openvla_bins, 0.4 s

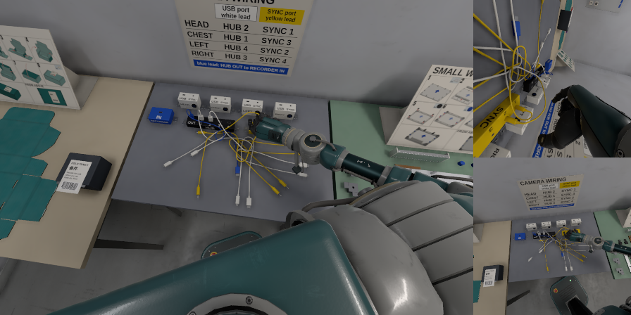R 93 -129 729, -7 -62 78, -100 5 -6, 48, tips 15 4 124, 15 92 126, 7 43 74, -10 40 66, -22 39 60. Base. Head -18 65. Camera 741, 0 -41 -91

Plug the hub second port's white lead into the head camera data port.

99 124 127 109 124 87 62 128 140 128 128 117 128 128 128 128 128 128 128 128 128 128 128 128 128 128 128
